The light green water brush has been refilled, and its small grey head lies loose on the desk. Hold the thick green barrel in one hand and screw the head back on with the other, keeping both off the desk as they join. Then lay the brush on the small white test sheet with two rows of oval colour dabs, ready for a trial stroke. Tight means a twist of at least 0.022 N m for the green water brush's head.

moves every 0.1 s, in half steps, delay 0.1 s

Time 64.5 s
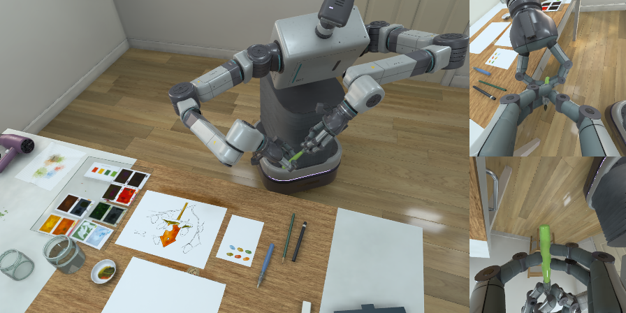C547 R535703428569571516477500597007t500485629i512510630m488509631e440680493 L545688430430569483507530595000t500509645i512498644m488487648e667651493

L504500505423576483500
L504500507422576482500
L506502504424576481500e500530494
L505502503422576482500
L504500501425574483500
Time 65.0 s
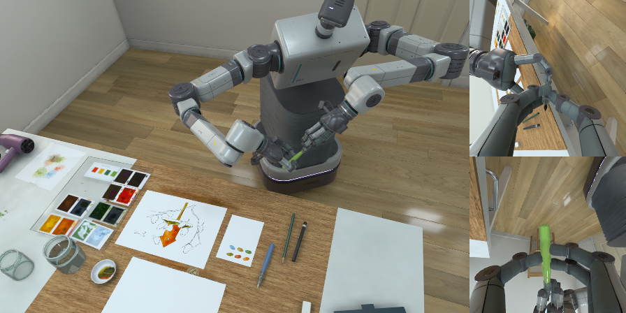C547 R535703427569571516477500597007t500485629i512510630m488509631e440680493 L545690431430570484566572522000t500509645i512498644m488487648e668659492

L506500500422578482500e498526494
L506500500424576481500
L504500499422576482500
L504498499423576483500e494522496
L503498497425576483500
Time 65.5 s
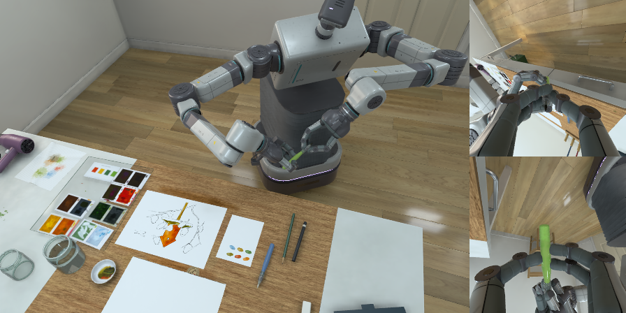C547 R535703427569571516477500597007t500485629i512509630m488509631e440681493 L546691430430569483559544432000t500509645i512498644m488487647e668665491

L503496497422576482500
L503498497422576482500e492518494
L501496497425574483500
L501494496425574483500
L499494498432566485500e490512495
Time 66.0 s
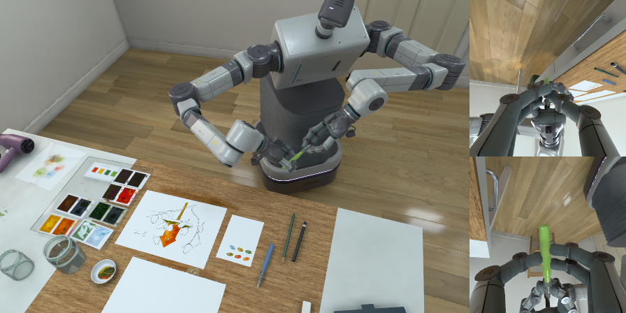C547 R535703427569571516477500597007t500485629i512510631m488509631e440680493 L547691429430569484507485401000t500509645i512498644m488487647e668668490

L500494500442556485500t500495498i500499500m500510496
Ri500487491 L500494500452546489500t500496499i500498501m500509497
L500494500461538492500t500495498i500499500m500510496
Rt500512495i500486491m500486491 L501496502471528495500t500493497i500501499m500511495
L501496502480518496500t500492496i500502499m500512495
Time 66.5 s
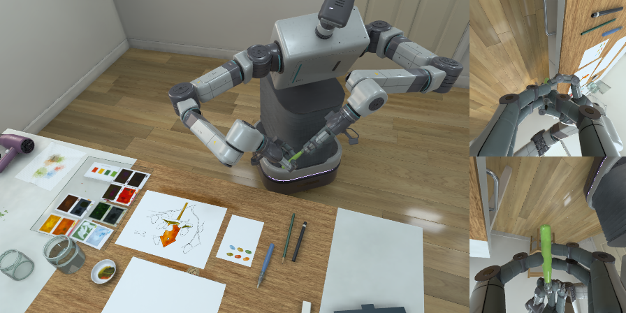C547 R535703427569571516477500597006t500487627i512511632m488510632e440680493 L546690428430569484458442430000t500509645i512497644m488488647e666671490

L503496501489510497500t500491496i500502499
hold
Rt500511496i500485490m500486490
hold
Lt500494498m500509497
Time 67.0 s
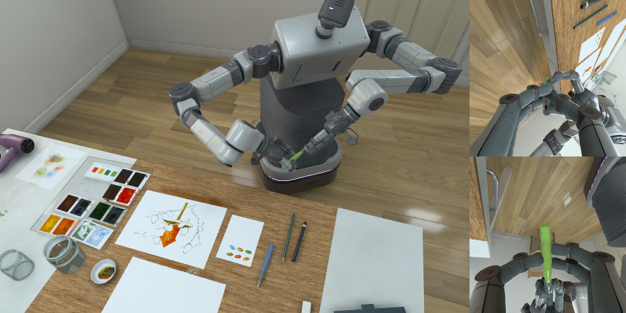C547 R535703427569571516477500597007t500487627i512511632m488510632e440680493 L546690428430569484453438437000t500509645i512498644m488488647e666671490

Lt500498499i500501500m500503499
Lt500501500i500499500m500499500
Lt500501500i500498500m500499500
Rt500511497i500485489m500485489 Lt500502500i500497500m500498500
Lt500503499i500497500m500498499
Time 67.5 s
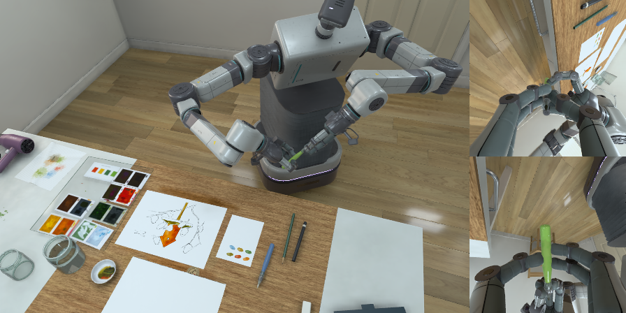C547 R535703427569571516477500597006t500486627i512510632m488510632e440680493 L546690428430569484454438437001t500510646i512497644m488487648e666671490

L501498504500500500500t500507500i500492501m500495500
Rt500514492i500488492m500488493 Lt500514500i500486502m500490500
Lt500515500i500482502m500488500
L501496502t500510500i500486502m500493499
Li500491501
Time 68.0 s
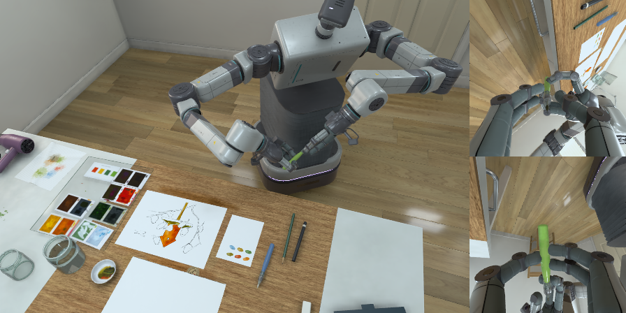C547 R535703427569571516477500597007t500484631i512508630m488508630e440681493 L546690428430569484453438437024t500522645i512484645m488478647e666671490

hold
hold
Rt500515491i500489493m500489494
Li500499500
L503496503
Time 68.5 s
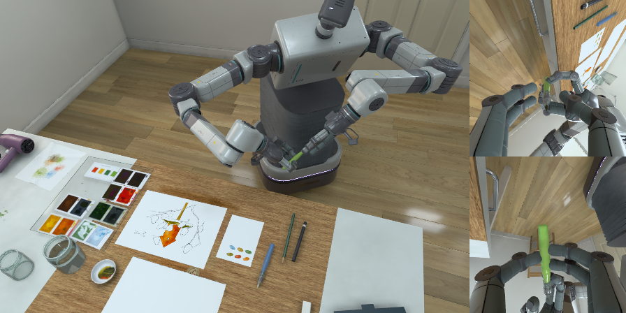C547 R535703427569571516477500597007t500484631i512508630m488508630e440681493 L546690428430569484453438437035t500527645i512475646m488475646e666671490

L503494503
L506492504
L508490506
R506496498503504503500 L510486505
R508496493507510508500 L510484505
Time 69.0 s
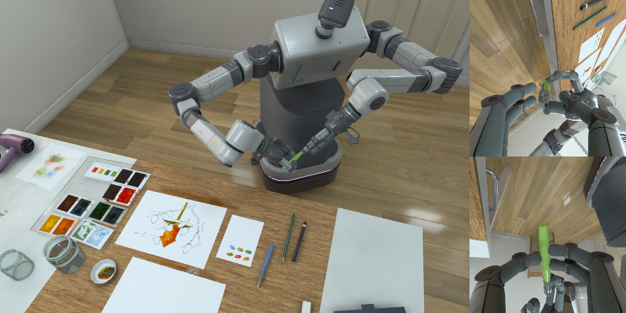C547 R535703427569571516477500597007t500484631i512508630m488508630e440681493 L547689428430569484453438437035t500527645i512475646m488475646e667671490

R500498481513518515500t500516490i500489494m500490495 L513484506e505492503
R486500471517524520500 L515484508
R474498460518530523500 L516480510502500499500
R465500453520534527500 L516476511501498497500
R456500443520536527500 L517476513503496495500
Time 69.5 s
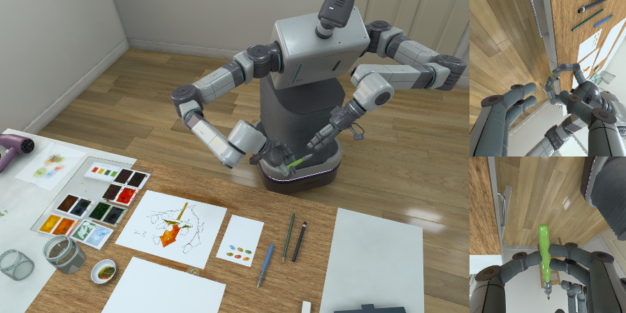C547 R532703421561578514495486599007t500485631i512508630m488509630e443680488 L550686429430569484453438437035t500527645i512475646m488475646e669669491

R449502437520538527500 L517476513504496494500
R444504432518540528500 L515476514506496494500
R442506433515540527500 L515478514508496491500
R442504433513540527500 L514476516508494491500
R443504435513542525500e539478464 L513478519506494494500
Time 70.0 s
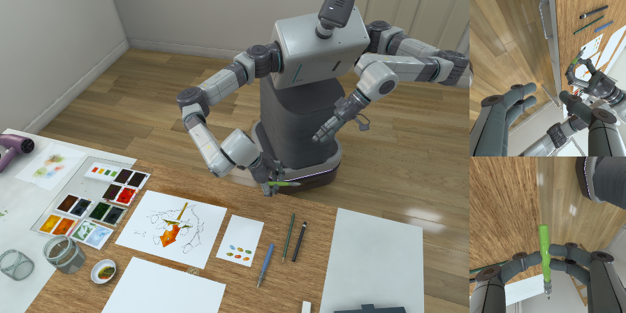C547 R518705404545588510533473590007t500485631i512509630m488509630e450677480 L554680432435574485452444432035t500527645i512475646m488475646e671664492

R443508435511544526500 L513476519506494492500
R444508439509542527500 L511478520508494491500
R448510444506542525500 L508480523508494491500
R451510449506544525500 L508482523506494492500
R457512453504546524500 L506482523506494492500
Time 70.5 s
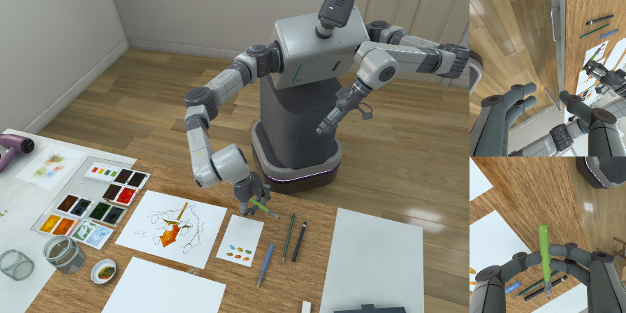C547 R503708387528596506569476568007t500485631i512509630m488509630e459672472 L557676436441579486453452426035t500527645i512475646m488475646e670658493

R463512458502546525500t500516489 L504480524506494492500e492476503
R467512465499544523500 L503484522506494492500
R470512468499542522500 L502486520506494492500
R475512475497536518500 L500490519508494493500
R480514479497530516500 L497490518508494491500
